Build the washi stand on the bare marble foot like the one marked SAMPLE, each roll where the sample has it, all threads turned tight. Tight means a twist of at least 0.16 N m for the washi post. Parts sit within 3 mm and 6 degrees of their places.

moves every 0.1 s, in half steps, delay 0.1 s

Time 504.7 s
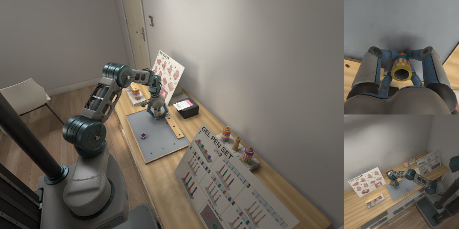C540 R469684469500600500510500600038t500472657i528500657m500529657r471500657e441581413

R500486500i491500496
R499468495
R495446488
R489440471
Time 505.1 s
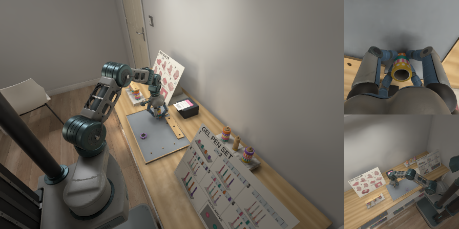C540 R469681469500600500510500600037t500473657i527500657m500529657r472500657e441579412

R478454446499498502500
R470476420
R462490405498496499500e455448442
R458496396498496499500e452452438
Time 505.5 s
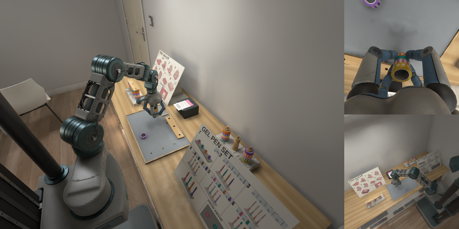C540 R466672461500600500509500600037t500473657i527500657m500529657r472500657e436568404

R456498392498496499500e456452436
R461500399499496502500e463460440
R467500412
R474500437497498501500
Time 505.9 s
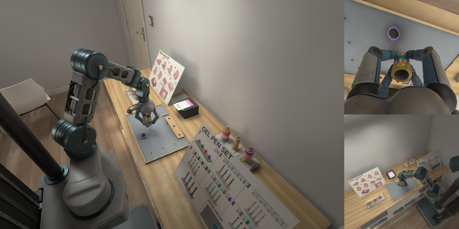C540 R457671439501600501506499600037t500473657i527500657m500529657r472500657e427559391

R484500463
R493500484
R499500495
hold
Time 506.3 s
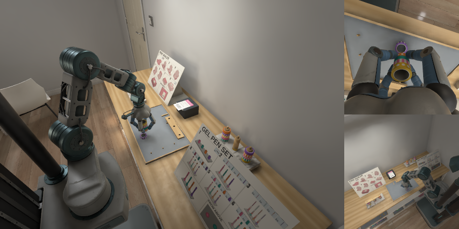C540 R452671428500600500505500600037t500473657i527500657m500529657r472500657e423555385

hold
hold
hold
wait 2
R496502495
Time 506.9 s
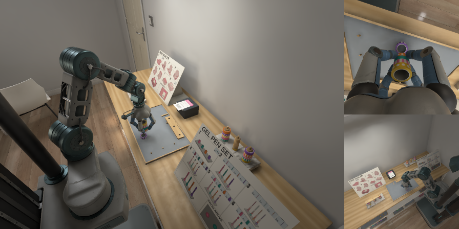C540 R453671428500600500505500600037t500473657i527500657m500529657r472500657e423556385

R492506491
R486514488
R486520485
R490530490
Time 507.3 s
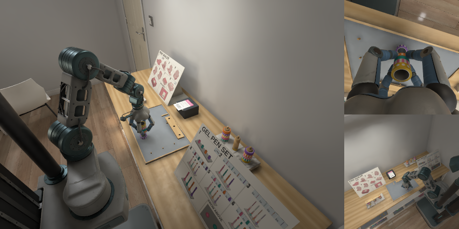C540 R451673426500600500505500600037t500473657i527500657m500529657r472500657e423555385

R496534495
R500528500
R502518501t500503499i493500498m500493498r507500498
Rt500501499i498500499m500498499r502500499
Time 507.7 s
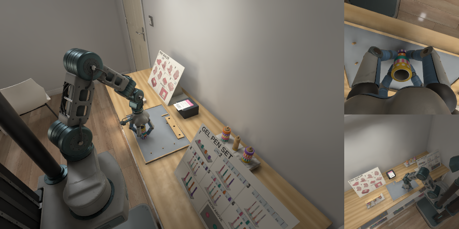C540 R450679425500600499505501600037t500473657i527500657m500529657r472500657e424557388

R500502500t500499500i501500500m500501500r499500500
R500500500t500497500i503500500m500503500r497500500
Rt500495500i505500500m500505500r495500500
Rt500493500i507500500m500507500r493500500
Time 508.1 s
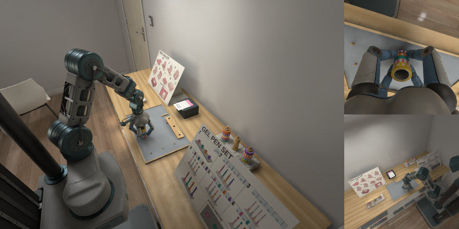C540 R450680425500600500505500600041t500471657i530500657m500531657r469500657e425558388

Rm500504500r495500500
Rt500496501
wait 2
R500502500
R500508500
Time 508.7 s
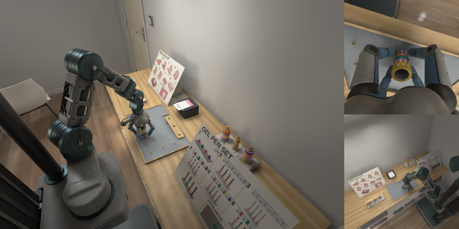C540 R450680425500600500505500600053t500463658i536500657m500536657r464500657e425558388

R500514500
R501516498
R501516498t500506500i495500500m500495500r506500500
R500510500t500501500i499500500m500499500r502500500
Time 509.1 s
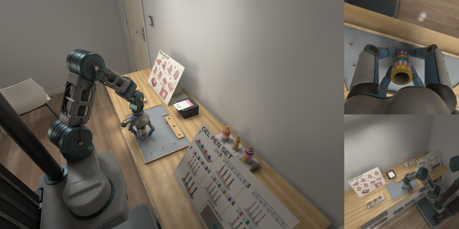C540 R450682425500600499505501600053t500463658i536500657m500536657r464500657e426559390

Rt500505498i494500498m500494498r507500498
R500500500t500505500i496500500m500496500r505500500
Rt500504501m500497501
Rt500503501m500498501
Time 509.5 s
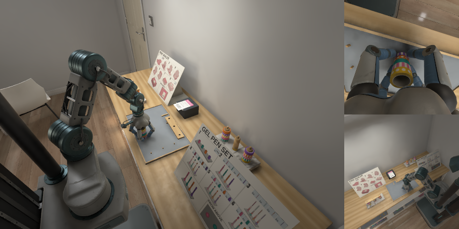C540 R450684425500600500505500600046t500467657i532500656m500532656r469500657e426560391

Rt500504500i497500501m500497501r504500501
Ri496500500m500496500
Rt500501500i499500500m500499500r501500500
Rt500504498i495500498m500495498r505500497
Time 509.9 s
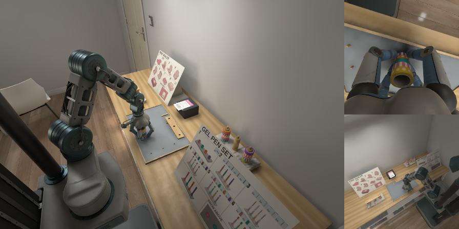C540 R450684425500600500505500600038t500472658i530500658m500529658r472500658e426560391

R500496500t500507497i490500496m500490496r510500495
R500490500r511500495
R500472500i490500496m500490496
R500448500r509500496
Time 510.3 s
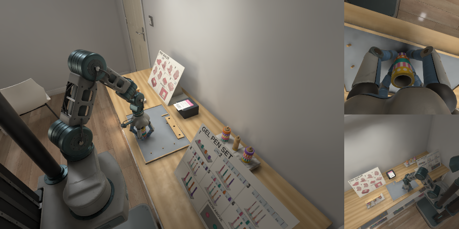C540 R450683425500600500505500600036t500473657i529500657m500528657r474500657e426559390

R505426499
R513414498
R531408499500502500500
R556406500
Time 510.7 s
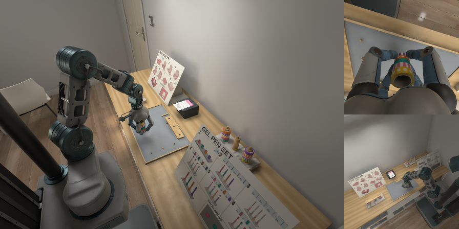C540 R451669425500600500505500600036t500473657i529500657m500528657r474500657e421553382

R580410497500504500500
R597418496500506500500
R605436493500506500500e543504502
R609460491500506500500e555512513
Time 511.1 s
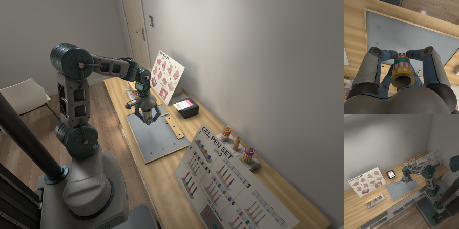C540 R465651424500600500508500600036t500473657i529500657m500528657r474500657e424550377

R611482487498506499500
R612494486498508499500
R608500484500508500500
R605500482500506500500
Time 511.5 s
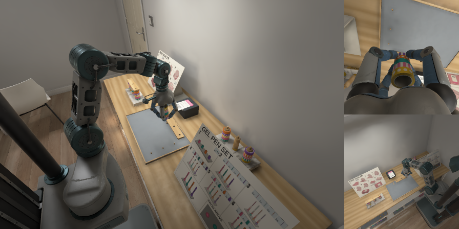C540 R488645422500600500513500599036t500473657i529500657m500528657r474500657e436552379

R606500480500506500500
R607500478501506498500
R606500475501506498500
R604500472501506498500
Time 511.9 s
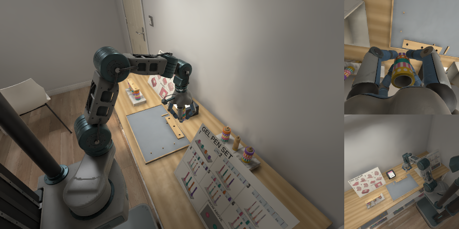C540 R510645418500600500517500599036t500473657i529500657m500528657r474500657e453556381

R602500471500506500500
R603500469500508500500
R604500467501506498500
R603500465501506498500e578538489
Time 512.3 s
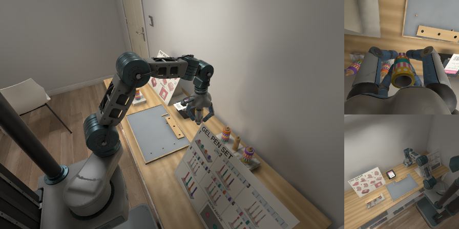C540 R531645412499600499522501598036t500473657i529500657m500528657r474500657e469562381

R600500463501506498500e579542487
R600500463501506498500
R600500458501506498500
R598504457500506500500
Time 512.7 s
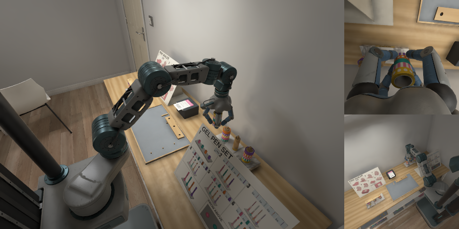C540 R552645405500600500526500597036t500473657i529500657m500528657r474500657e486570378

R587512460500506500500
R573526466501506498500
R553530472
R531524486501502498500
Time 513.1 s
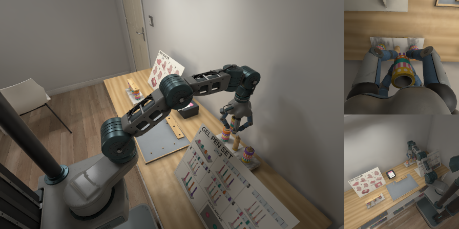C540 R571648396500600499530501595036t500473657i529500657m500528657r474500657e503580373

R515514495
hold
hold
hold
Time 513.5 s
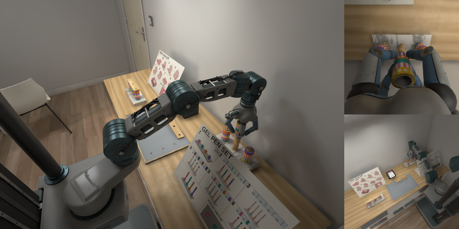C540 R575651394500600500531500595036t500473657i529500657m500528657r474500657e507584371

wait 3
Ri489500495m501490496r508500497
hold
hold
R503502499
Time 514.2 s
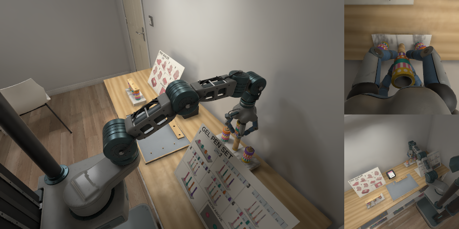C540 R575651394500600500531500595036t500473657i528500657m500528657r473500657e506584371

R503504499
R504508498
R504510498
R503518499
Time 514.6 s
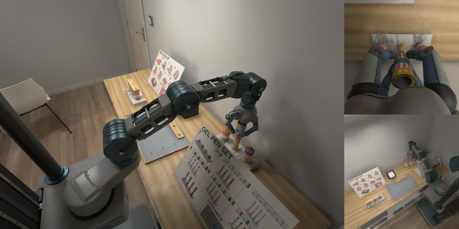C540 R575652394500600500531500595036t500473657i528500657m500528657r473500657e507584371

R502524501
R500528500
R500528500
R500526500
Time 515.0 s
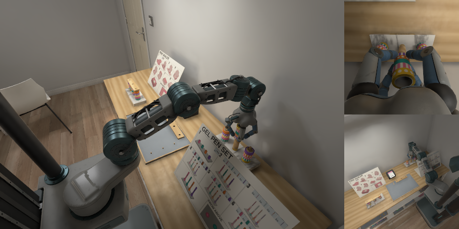C540 R576657394500600500531500595036t500473657i528500657m500528657r473500657e507586371

R500524500
R501526498
R503530499e500516504
R503538499
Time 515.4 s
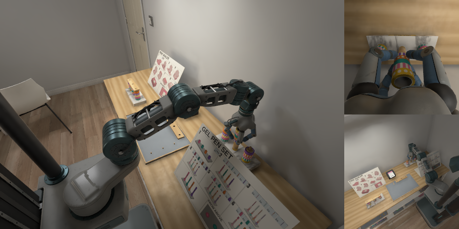C540 R575662394500600500531500595036t500473657i528500656m500528657r473500657e508587372

R502546501
R500548500
R501546498
R501542498t500505498i491500497m501491496r507500497
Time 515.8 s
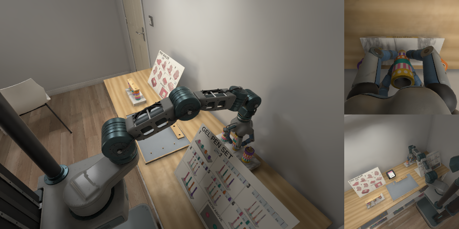C540 R575671394500600500531500595036t500473657i528500656m500528657r473500657e508591372

R503536499m501491496
R502522501m501491496
R502512501i490500496m501491496r508500497
Rt500506498m501490496
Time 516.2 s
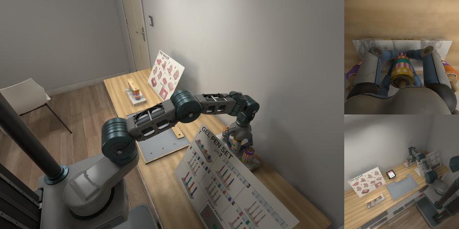C540 R576678394500600500531500595036t500473657i529500657m500528657r474500657e509594373

Rm501490496
Rm501490496
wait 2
Rt500503499i495500498m501495498r504500499
Rt500500499i501500500m500500501r501500500
Rt500498500i502500500m500502500r498500500
R501498498t500496500i504500500m500504500r496500500
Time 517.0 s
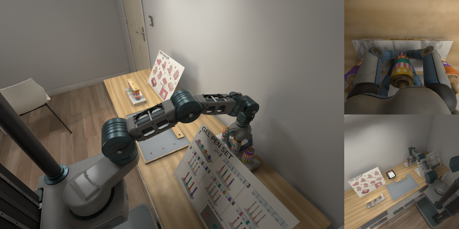C540 R576679394500600500531500595037t500472657i529500657m500528657r473500657e509594373

R500492500t500491500i508500500m500509499r490500500
R500482500t500491500i509500500m500508500
R500458500t500494500i504500500m500505500
R498434499
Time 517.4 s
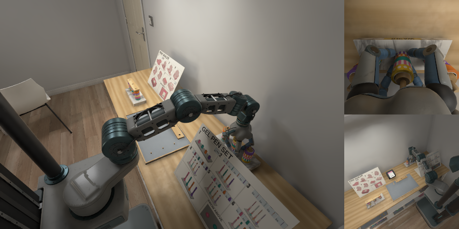C540 R576677394500600500531500595052t500464657i536500657m500535657r466500657e509593373

R498416499
R497408501i500500501m500501500r499500500e492474498
R495406504501504503500
R486412508501508503500t500497500i504500500m500504500r496500500
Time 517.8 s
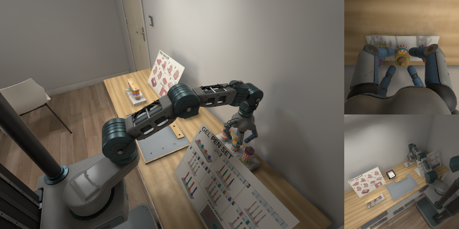C540 R576663394501600500531500595055t500462657i538500657m500537657r463500657e507587372

R467430518500518500500i503500500m500504501
R445452531500528500500t500494500i506500500m500506501r494500500
R422476548500540500500t500494500i506500500m500506500r494500500
R413492552499548502500t500494500i506500500m500506500r494500500
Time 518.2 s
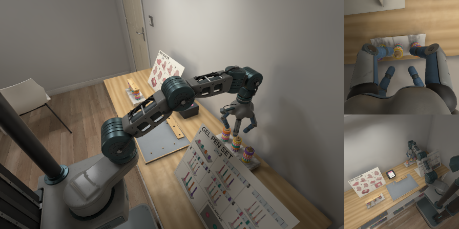C540 R569646398500600500542499591063t500459657i541500657m500541657r459500657e501579373

R406498555499552502500t500493500i508500500m500508500r492500500
R404498556500552500500e420470535
R404500556500552500500t500492500i509500500m500509500r491500500e419476532
R404500556500552500500t500495500i506500500m500506500r494500500
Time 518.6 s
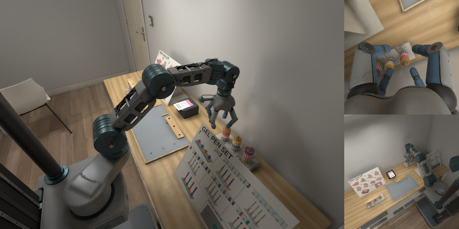C540 R551645409500600500572500570079t500451657i549500658m500549657r451500657e485571380

R405500557499552502500t500491500i509500500m500509500r491500500
R405502557501552503500t500495500i505500500m500505500r495500500
R405510557502552501500t500493500i507500500m500508500r492500500
R405522554500552500500i505500500r495500500
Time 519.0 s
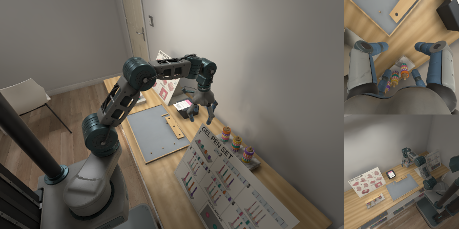C540 R531645421500600500592500539096t500442657i557500658m500557657r443500657e469566385

R404540556499552502500m500504500
R405560557499552502500
R406576555502552501500t500499500e451516530
R407580553502550501500e453524530
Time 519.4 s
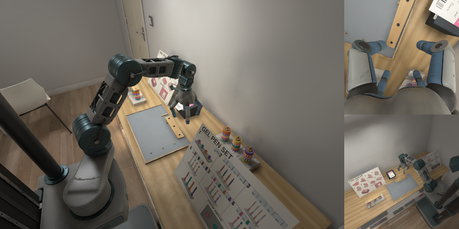C540 R511653432500600500600500502105t500438657i562500658m500562657r438500657e457565391

R418572547500544500500
R436558539500536500500
R460538526502524501500
R480518511502512501500
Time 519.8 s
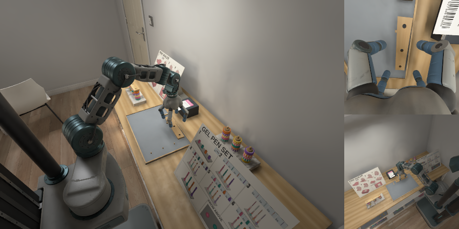C540 R494668442500600499596500471105t500438657i562500658m500562657r438500657e449570397

R494506503
hold
hold
hold
